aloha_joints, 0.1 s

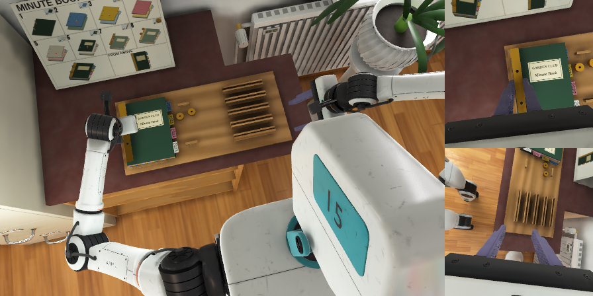R joints 136 44 -137 130 -78 41 161, 392 -126 987, 20 30 -93, 98 0 21, 65. L joints 25 52 -19 102 -129 90 21, 506 384 867, 31 -1 -95, -1 -100 0, 21. Torso joints 381. Base. Camera 97 161 1913, 26 -6 -96, -22 -98 0
[0.445, 0.902, -0.328, 1.787, -2.244, 1.579, 0.365, 0.16, 2.372, 0.768, -2.394, 2.274, -1.362, 0.724, 2.805, 0.51, 0.381, 0.000, 0.000, 0.000]

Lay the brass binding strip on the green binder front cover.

[0.442, 0.900, -0.332, 1.787, -2.251, 1.574, 0.366, 0.00, 2.372, 0.767, -2.394, 2.273, -1.360, 0.725, 2.804, 0.51, 0.381, 0.000, 0.000, 0.000]
